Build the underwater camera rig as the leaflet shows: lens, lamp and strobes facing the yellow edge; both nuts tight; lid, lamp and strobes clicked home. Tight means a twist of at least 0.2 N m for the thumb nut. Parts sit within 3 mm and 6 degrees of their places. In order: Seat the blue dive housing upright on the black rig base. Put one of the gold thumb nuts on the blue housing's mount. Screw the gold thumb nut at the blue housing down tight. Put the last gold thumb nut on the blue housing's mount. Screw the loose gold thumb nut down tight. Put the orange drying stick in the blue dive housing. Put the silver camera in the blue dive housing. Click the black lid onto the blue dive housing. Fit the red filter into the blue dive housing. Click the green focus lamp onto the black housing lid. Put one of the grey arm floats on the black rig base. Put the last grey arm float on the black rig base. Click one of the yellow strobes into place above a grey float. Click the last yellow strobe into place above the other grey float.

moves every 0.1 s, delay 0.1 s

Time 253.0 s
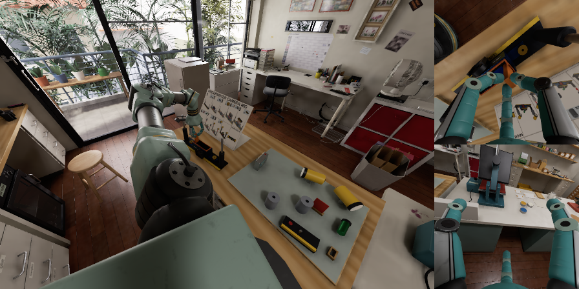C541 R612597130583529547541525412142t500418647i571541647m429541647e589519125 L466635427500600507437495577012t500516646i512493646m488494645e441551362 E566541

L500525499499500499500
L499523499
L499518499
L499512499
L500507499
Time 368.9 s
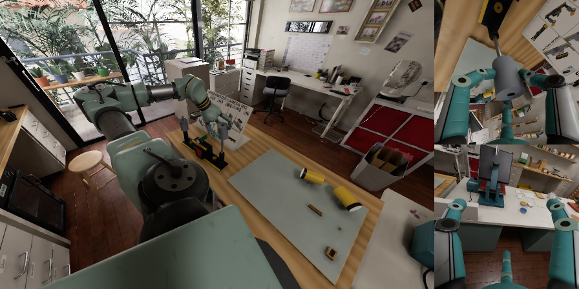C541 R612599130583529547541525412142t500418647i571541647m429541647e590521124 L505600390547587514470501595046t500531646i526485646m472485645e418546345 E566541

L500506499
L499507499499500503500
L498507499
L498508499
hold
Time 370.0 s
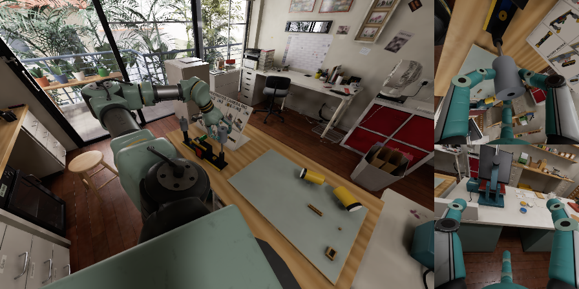C541 R612599130583529547541525412142t500418647i571541647m429541647e589521124 L505605390541590512470501595046t500531646i526485646m472485645e421545347 E566541

L499533500
L499534500
L499533499
L499530499
L499525499
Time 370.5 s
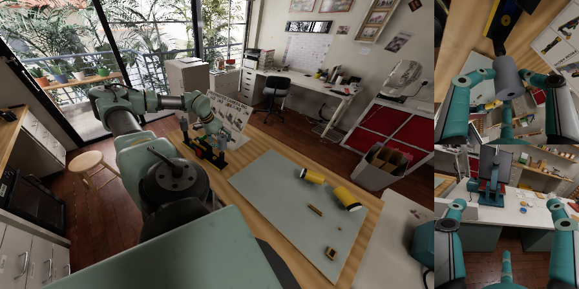C541 R612598130583529547541525412142t500418647i571541647m429541647e589521124 L505619390541590512470501595046t500531646i526485646m472485645e422548349 E566541

L499519499
L499514499t499492497i495504498m509506497
hold
L499503499
hold
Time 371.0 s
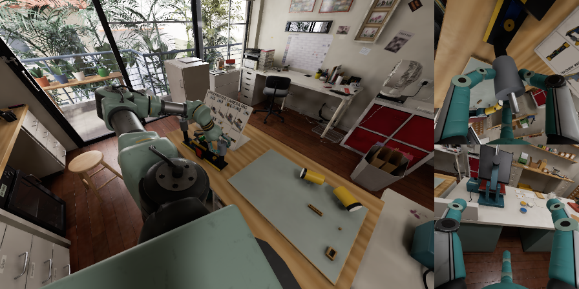C541 R612598130583529547541525412142t500418647i571541647m429541647e589520124 L505627390541590512470501595046t500531646i527486646m472485645e424549350 E566541

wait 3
Lt500496499i497501499m504504499
Lt500499500i499500500m500500501
Lt500502500i501499500m499499500
Lt500503500i503499500m498499500
Lt500504500i504498500m497498499
Lt500505500i506497500m496497500
Li505497500
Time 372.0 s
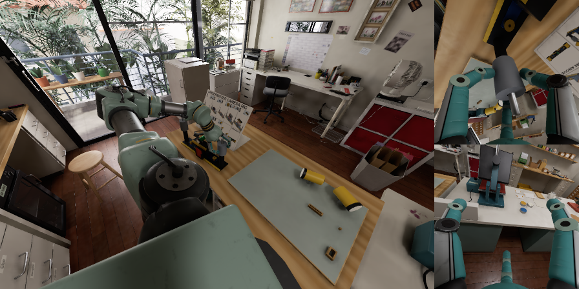C541 R612599130583529547541525412142t500418647i571541647m429541647e589521124 L505627390541590512470501595052t500535646i529484646m470483646e424549350 E566541

Li503497501m498498501
Lt500501501
Lt500501501m499499501
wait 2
L494488498
L489477497
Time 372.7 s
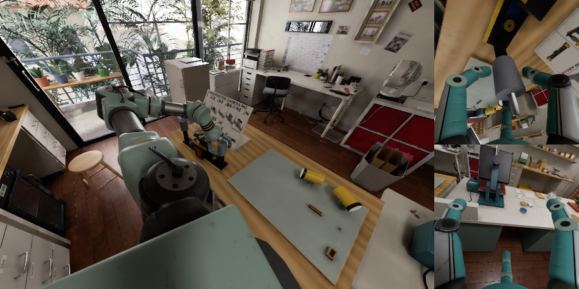C541 R612599130583529547541525412142t500418647i571541647m429541647e589521124 L505627390541590512470501595062t500539647i534481647m466480647e424549350 E566541

L483463495
L482458493501502500500t500504500i503498500m497498500e482491482
L491460492504506501500t500512500i511494500m490494500
L504468491508512502500t500513500i512493500m489494500
L518479491511517504500
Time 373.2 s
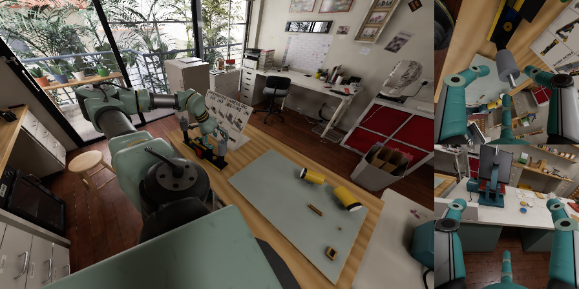C541 R612598130583529547541525412142t500418647i571541647m429541647e590520125 L500613388541590513473499596075t500546647i539477647m461477647e418546345 E566541

L527488492513520504500
L532494492514521505500
L533495492514521505500
L532495492514521505500
L531495492513521505500
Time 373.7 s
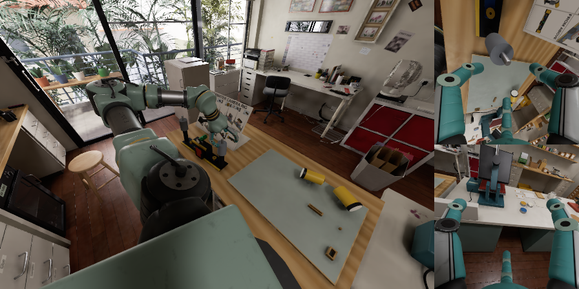C541 R612598130583529547541525412142t500418647i571541647m429541647e589520125 L511609385539590518501480598089t500553647i546474647m455474647e423544349 E566541

L532495492513521505500
L532495492513521505500
L533495492514521506500
L532495492514521506500
L532495492514521507500
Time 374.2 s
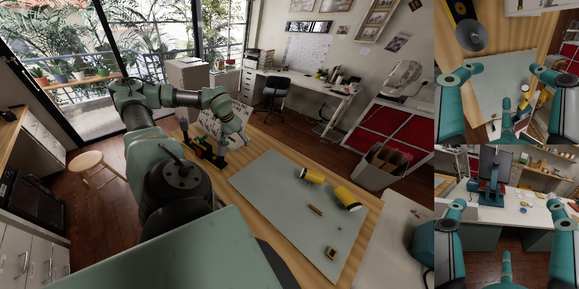C541 R612598130583529547541525412142t500418647i571541647m429541647e589520124 L525607382538589524532464588089t500553647i546474647m455474647e432546356 E566541

L532495492513521507500
L532495492513521507500
L532495492513520507500
L532495492513520507500
L532496492513520508500
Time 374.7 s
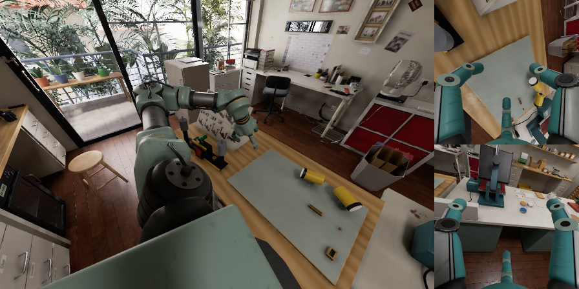C541 R612598130583529547541525412142t500418647i571541647m429541647e589520124 L538606380537588529559454566089t500553647i546474647m455474647e445551364 E566541

L532495492513521508500
L532495492513521508500
L532495492513520508500
L531496492513520509500e541511509
L531496491513520509500
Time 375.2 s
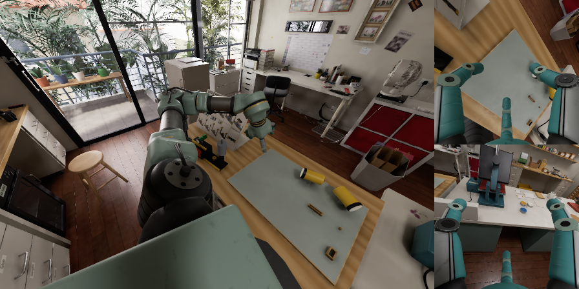C541 R612598130583529547541525412142t500418647i571541647m429541647e589520124 L551604377536587535580453537089t500553647i546474647m455474647e460558369 E566541

L530498492513521510500
L528500492513521510500
L527502492512520510500
L525504492511520510500
L523506492511520510500
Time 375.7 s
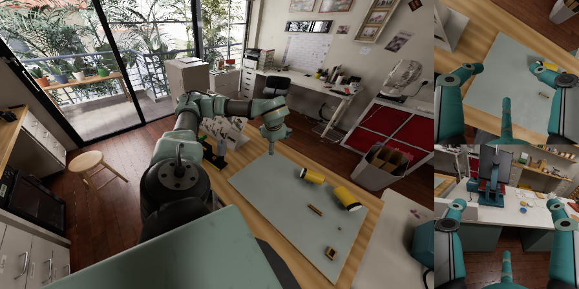C541 R612598130583529547541525412142t500418647i571541647m429541647e589520124 L563605374534585540592461503089t500553647i546474647m455474647e475561371 E566541

L522508492511521510500
L520510491510521510500
L520511491510521510500
L519511492510520510500
L519511492510520511500
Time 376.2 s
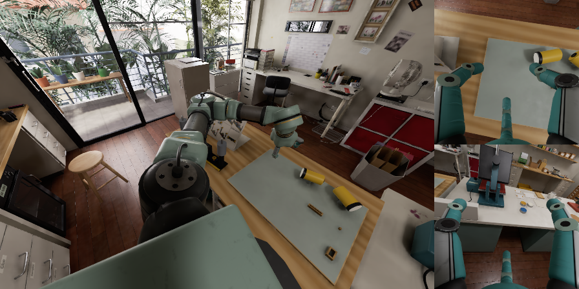C541 R612598130583529547541525412142t500418647i571541647m429541647e589520124 L573609371534584542593477471089t500553647i546474647m455474647e486563371 E566541

L519512492510520511500
L520511492510520511500
L519512492510521511500
L519511492509521511500
L519511492509521511500
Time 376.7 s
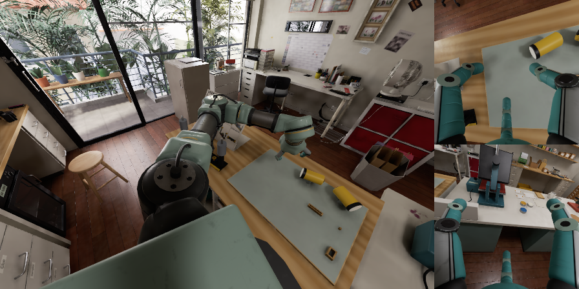C541 R612598130583529547541525412142t500418647i571541647m429541647e588520124 L581614368533583544583497444089t500553647i546474647m455474647e497564370 E566541

L519511492509520511500
L519512492510520511500e526496494
L519512492510520512500e528492493
L519511492510520512500e529491492
L519511492509520512500
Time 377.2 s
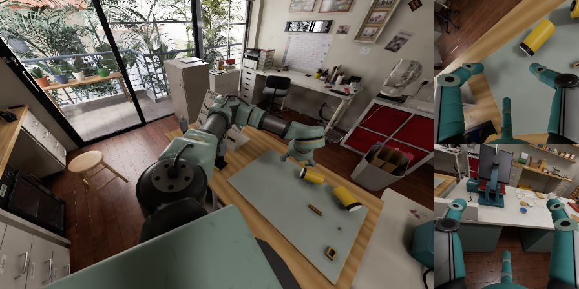C541 R612598130583529547541525412142t500418647i571541647m429541647e588520124 L589619365532583546562518424089t500553647i546474647m455474647e506563368 E566541

L519512492509520512500e527493491
L519512492509520512500e527493490
L519511492509520512500e528491489
L519511492509520512500
L519511492509520512500
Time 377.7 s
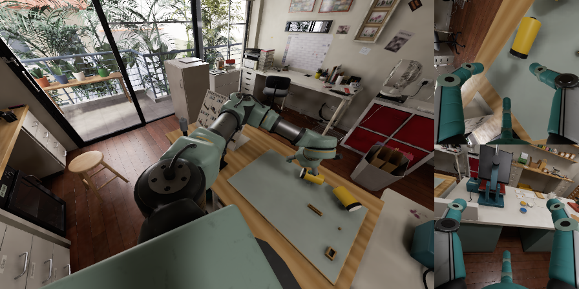C541 R612599130583529547541525412142t500418647i571541647m429541647e588520124 L598625361531582548533538414089t500553647i546474647m455474647e517560365 E566541

L519511493509520512500
L520511493509520512500
L519512492509520512500
L519512492509520512500
L519511492509520513500
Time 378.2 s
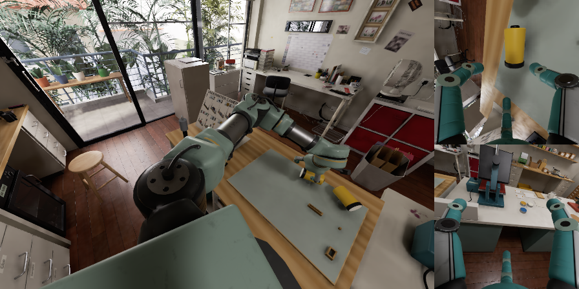C541 R612598130583529547541525412142t500418647i571541647m429541647e588520124 L606630358530581549501552414089t500553647i546474647m455474647e527559360 E566541

L518511492508520513500
L518510493508519512500
L516510494507517511500
L513508495506514509500
L509506496505511507500
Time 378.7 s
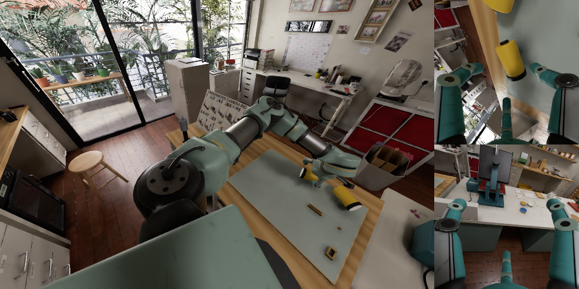C541 R612598130583529547541526412142t500418647i571541647m429541647e588520124 L614635356530581551469558425089t500553647i546474647m455474647e537559353 E566541

L505503497503507504500
hold
hold
hold
hold
L501509506
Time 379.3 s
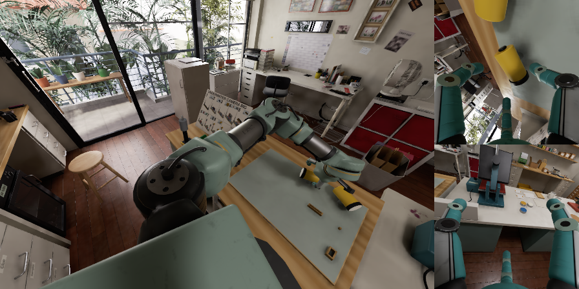C541 R612598130583529547541525412142t500418647i571541647m429541647e588520124 L616636355530581551460559430089t500553647i546474647m455474647e540559351 E566541

L504519511
L507528515
L508530516500501501500
L507527516
L506522514
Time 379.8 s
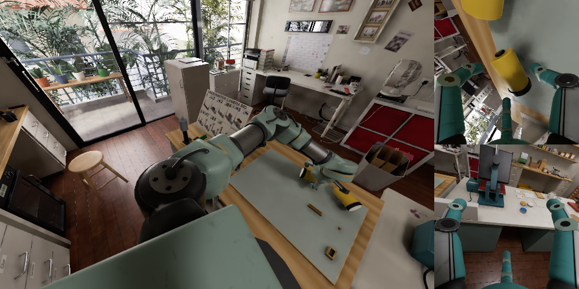C541 R612598130583529547541526412142t500418647i571541647m429541647e588520124 L619645359529581551460559430089t500553647i546474647m455474647e541565349 E566541

L503514509
L501506505
L499501502
hold
hold
Lt500496500i497502500m503502500
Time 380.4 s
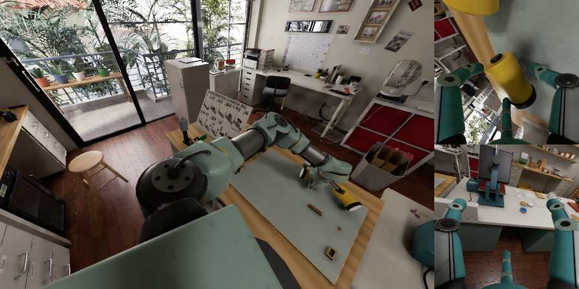C541 R612598130583529547541526412142t500418647i571541647m429541647e588520124 L620650362529581551459559430089t500553647i546474647m454474647e542570348 E566541

Lt500488500i490506500m510506500
Lm510506500
Lt500488500i498501500m499499500
Lt500494500i499500500m500501500
Lt500492498i490507498m511508498
Lt500485495i478515493m525516493
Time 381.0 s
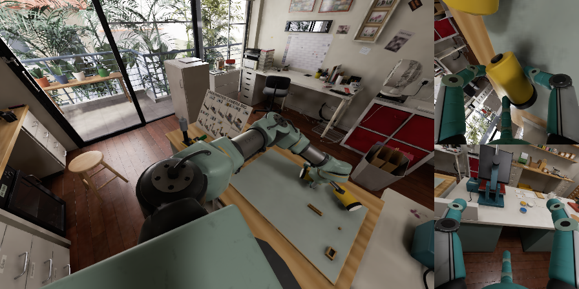C541 R612598130583529547541526412142t500418647i571541647m429541647e588520124 L620650362529581551459559430074t500541647i539476647m459475647e542570348 E566541

Lt500478493i471519489m531520489
Lt500477493i476516491m525517490
Lt500472491i481516492m519516492
L499497500t500473492i486517494m513515494
L499488500i488517494m511516494
